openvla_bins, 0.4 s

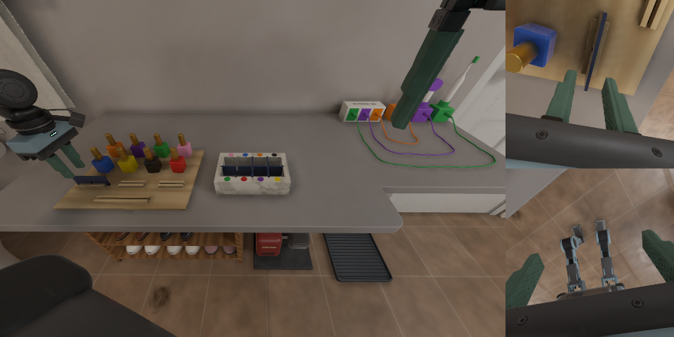R 195 -37 158, 0 74 67, 93 24 -27, 110. L -474 1 501, 0 74 67, -1 67 -74, 30. Base. Camera 407, 0 -74 -67

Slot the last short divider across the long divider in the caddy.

128 128 128 128 128 128 255 129 144 143 128 128 128 69 128 128 128
